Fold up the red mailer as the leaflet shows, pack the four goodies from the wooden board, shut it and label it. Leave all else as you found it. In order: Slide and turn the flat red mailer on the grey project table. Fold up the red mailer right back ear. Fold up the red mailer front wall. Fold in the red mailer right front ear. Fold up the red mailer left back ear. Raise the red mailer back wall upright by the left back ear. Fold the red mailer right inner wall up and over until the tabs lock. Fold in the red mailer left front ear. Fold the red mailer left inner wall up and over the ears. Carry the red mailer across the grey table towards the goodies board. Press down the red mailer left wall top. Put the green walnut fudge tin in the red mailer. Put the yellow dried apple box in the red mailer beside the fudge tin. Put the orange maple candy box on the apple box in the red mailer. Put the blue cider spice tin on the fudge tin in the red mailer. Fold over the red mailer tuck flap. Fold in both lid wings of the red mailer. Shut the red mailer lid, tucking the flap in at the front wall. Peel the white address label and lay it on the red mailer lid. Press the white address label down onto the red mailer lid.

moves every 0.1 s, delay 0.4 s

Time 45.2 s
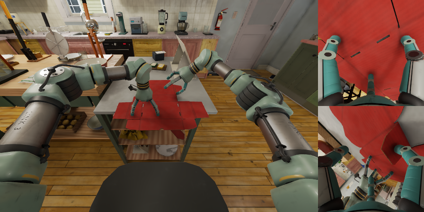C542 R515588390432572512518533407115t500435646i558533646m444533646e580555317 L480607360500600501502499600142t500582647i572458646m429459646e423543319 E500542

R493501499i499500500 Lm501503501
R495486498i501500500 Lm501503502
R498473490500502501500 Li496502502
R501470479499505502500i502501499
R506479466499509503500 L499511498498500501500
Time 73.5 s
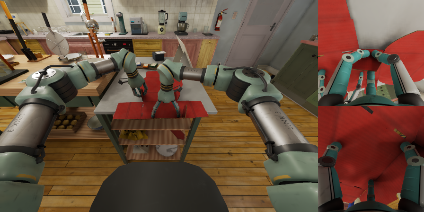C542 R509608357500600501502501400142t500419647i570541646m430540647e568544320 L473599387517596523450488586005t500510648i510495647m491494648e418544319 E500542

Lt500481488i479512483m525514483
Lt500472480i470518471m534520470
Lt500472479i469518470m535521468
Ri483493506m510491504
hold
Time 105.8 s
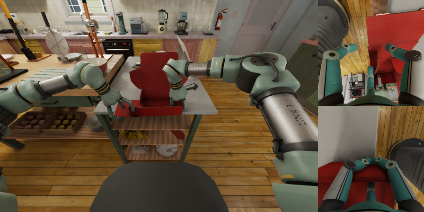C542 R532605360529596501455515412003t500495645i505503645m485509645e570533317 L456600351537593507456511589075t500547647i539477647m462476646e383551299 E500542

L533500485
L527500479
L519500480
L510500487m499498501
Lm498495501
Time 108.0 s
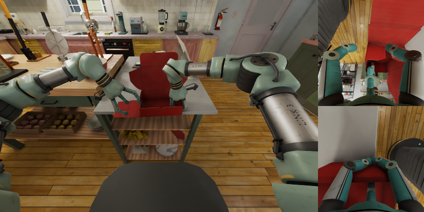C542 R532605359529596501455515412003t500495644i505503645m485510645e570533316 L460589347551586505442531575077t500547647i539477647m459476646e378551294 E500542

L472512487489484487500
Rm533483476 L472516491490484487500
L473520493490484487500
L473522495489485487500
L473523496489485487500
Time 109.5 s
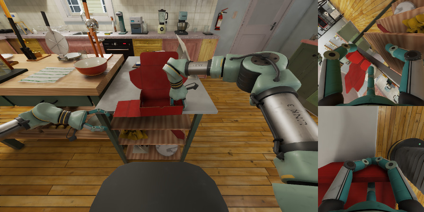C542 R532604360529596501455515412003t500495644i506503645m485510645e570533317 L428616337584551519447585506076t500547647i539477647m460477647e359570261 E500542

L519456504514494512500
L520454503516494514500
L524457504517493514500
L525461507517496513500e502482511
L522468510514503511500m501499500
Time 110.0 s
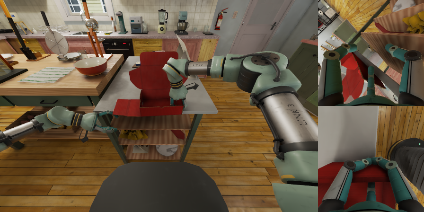C542 R532604360528596501455515412003t500495644i506503645m485510645e570533317 L438615340580555526442580511076t500547647i539477647m460477647e360568263 E500542

Rm534484476 L517475512510511510500
L513481512507517509500
Rt500526480 L512483512506521508500
L511483512505522507500
Ri472485477 L514484513505522507500m499498500
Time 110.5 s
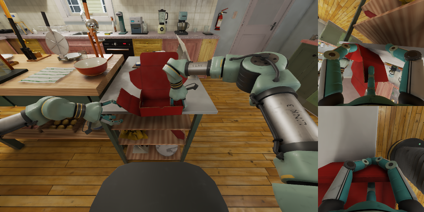C542 R532605360529596501455515412003t500495644i505503645m485510645e570533317 L447599344567560542427563526075t500547647i539477647m461478647e361562268 E500542

L520485515507521506500
L527487518508520505500m498499500
L532489519509519504500
L534491520508518504500m497499500
L532494518507518504500
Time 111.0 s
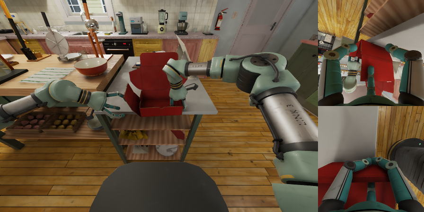C542 R532605360529596502455515412003t500495644i506503645m485510645e570533317 L453592349571565526433551553075t500547647i539477647m462477646e368560281 E500542

Rt499526479 L529499517505517506500
Ri472486477 L526503515503515509500
L524508512501512514500m496499501
L521510509500509518500
L516512506499506521500m495500501
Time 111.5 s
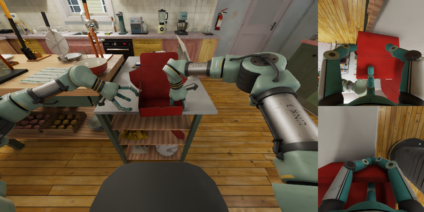C542 R532605360529596502455515412003t500495644i506503645m485510645e570533317 L466589357573568513449540576075t500547647i539477647m461477646e381558296 E500542

L510512503498503523500
L506512501498500524500
L503511500498499524500
L502511499498500524500
Ri472486478 L501510499498500522500m501501500
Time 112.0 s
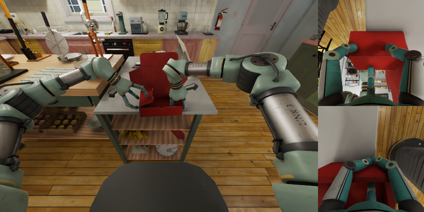C542 R532605359528596502455515412003t500496644i505504645m485510645e570533317 L474593361557582502455528585077t500547647i539477647m459476647e396550308 E500542

L501508499499500519500
L501505499
Rt499526479 L500502499500500506500m502501501
Rt499526479m534484476
Rt499526479 Lm503501501
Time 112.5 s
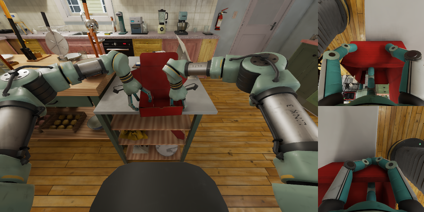C542 R532605359529596502455515412003t500496644i505504645m485510645e570533317 L474598362525597500448514584078t500547647i539477647m457476646e409540314 E500542

Rt499526479 L500501499m503501500
Rt499526479
Rt499526479 L501501499500500501500t500495500i496502500m501500500
Rt499526479 L502502499500500503500m500499500
Rt499526479 L504502499500500505500t500495500i496503500
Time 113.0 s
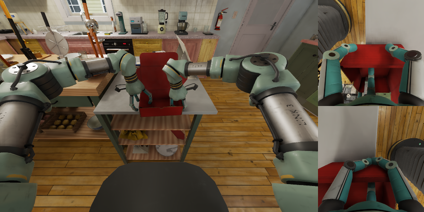C542 R532605359529596502455515412003t500496644i505504645m485510645e570533317 L474599362517598500447509584077t500547647i539477647m459477647e411538315 E500542

Rt499526479 L505503499499501507500t500495500i496503500
Rt499526479 L505503499499501507500t500495500i495503500
Rt499526479 L503503499499501507500t500495500i495502500
Rt499526479 L501503499500501507500t500494500i495502500
Rt499526479 L501504498500501507500i499500500
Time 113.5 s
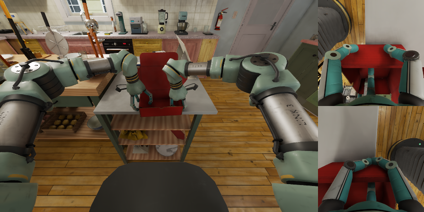C542 R532605359529596502455515412003t500496644i505504645m485510645e570533317 L475600362513599500446507584070t500541647i536480647m459476647e415537316 E500542

Rt499526479 L501505498500501506500t500494500i501499500
Rt499526479 L501506498t500494500
Rt499526479 L500507498t500493499
Rt499526479 L499507498t500493499
Rt499526479 L499506498t500493499
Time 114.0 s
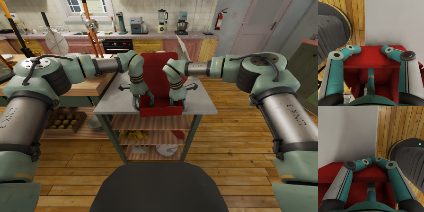C542 R532605359529596502455515412003t500496644i505504645m485510645e570533317 L475601362503600499447502585063t500536647i531482647m459476647e420535317 E500542

Rt499526479 L499504498
Rt499526479m534485476 L498503498t500494500
Rt499526479 L498502498t500494500
Rt499526479 L498502498t500494500
Rt499526479 L498502498t500493499
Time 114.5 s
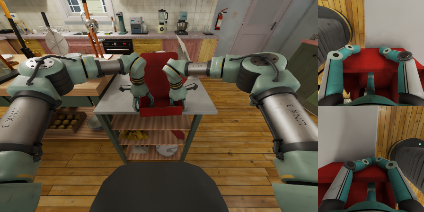C542 R532605359529596502455515412003t500496644i505504645m485510645e570533317 L475603362500600500447501585061t500530647i532481647m459476647e420536317 E500542

Rt499526479 L498502498t500493499
Rt499526479 L498501498t500493499
Rt499526479 L498501498t500494500
Rt499526479 Lt500494500
R502502498499501499500t499526479 Lt500493499
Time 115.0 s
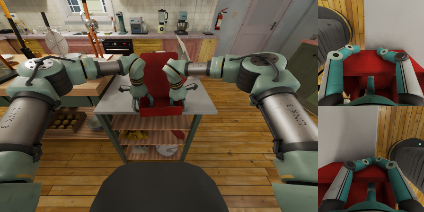C542 R532605359529596502455515412003t500496644i505504645m485511645e570533316 L474604362500600499447501585056t500523647i532481647m459476647e419536317 E500542

R502502498499501504500t499526479 L499500499t500493499
R503502498499500510500t499526479 L500501499t500493499m501500500
R504502498499499514500t499526479 Lt500493499
R505502498499499517500t499524481i470481472m532484478 L501500498t500493499
R504501498499499517500t500521484i470481471m533484476 L501500498t500493499m500501500
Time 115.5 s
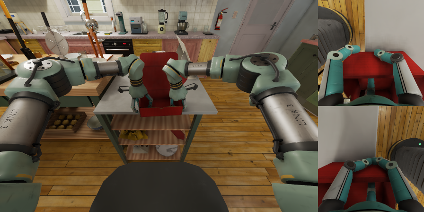C542 R532605359527596501455514412003t500496644i505504645m486511645e572534316 L473604361501600499447501585052t500516648i532481647m458476647e419537317 E500542

R504501498499499513500 Lt500497498i498501499m501502500
R502501498499499508500 L501501499t500493496i492505498m508506499
Lt500493496i491505498m509506499
Ri470482472
Lt500494498i496502499m506505499
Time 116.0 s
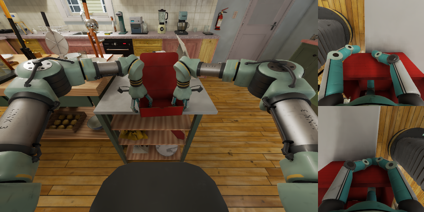C542 R532606359505600501454503411003t500496644i505504645m487511645e584539313 L473605361501600499447501585048t500509648i532481647m458475647e418537317 E500542

L501499499t500494498
Li498501500m505504499
Lt500494498i498501500m505504499
Lt500494497i498502499m506505499
Lt500493497i497502499m507505499
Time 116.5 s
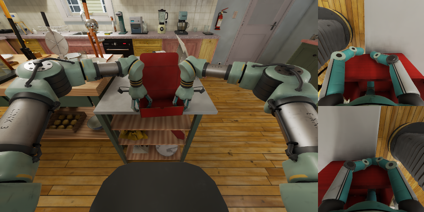C542 R533606359500600500454500411002t500496644i505504645m487511645e586540313 L472605361500600499447501585034t500506646i523486645m464478646e418537317 E500542

Lt500492497i496503499m508506499
Ri470482472 Lt500491496i495503499m508506498
L502499498500500500500t500490496i495503499m509507498
L502499498500495500500t500489495i495503498m511508497
L502499497500489500500t500488494i495503498m512509496
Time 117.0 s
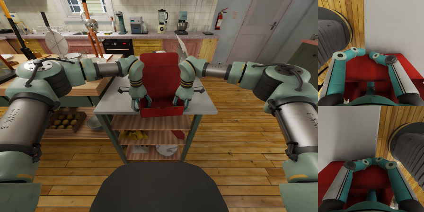C542 R533606359500600500454500411002t500496644i505504645m487511645e586540313 L472606361500600499447501585028t500503645i520488644m467480646e418537317 E500542

L502499497500484500500t500487494i494503498m514510496
L502499497500482500500t500487493i495503498m515512495
L502499497500486500500t500486492i495502498m515514495
Lt500485491i496502498m514516495
L501500498500499500500t500484490i495503497m514518494
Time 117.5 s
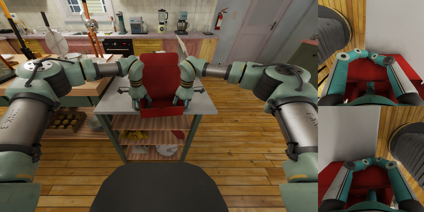C542 R533606359500600500454500411002t500496644i505504645m487511645e586540313 L472606361500600499441501580020t500501646i513493642m469478646e418537317 E500542

L502500499500504500500
L502500500500506500500t500482489i494504496m514519493
L502500500500507500500t500482488i493504496m515520493
L502500500500507499500
L503500500500507499500t501481487i492505495m515519492
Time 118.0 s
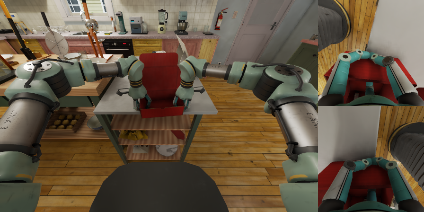C542 R533606359500600500454500411002t500496644i505504645m487511645e586540313 L472605361500600499430501572016t500500646i510494641m472476646e418538317 E500542

L503500500500507500500t501480486i491506494m515519491
L503500499500507500500
L504499499500505500500t501480485i489507493m513517492
Lt501479485
Li486510491m519514490
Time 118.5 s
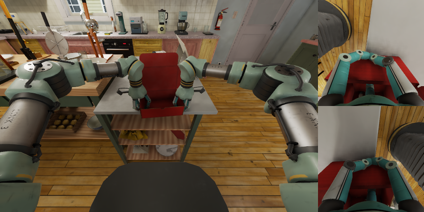C542 R533606359500600500454500411002t500496644i505504645m487511645e586540313 L472606361500600499438501579012t500499645i509494640m477481645e418538317 E500542

Li485510490m519514489
Lt500479485i484511489m517512490
Lt500479484i483512488m518512489
L502500498t500482487i487510491m514510492
L501501498t500485490i490508495m510508495
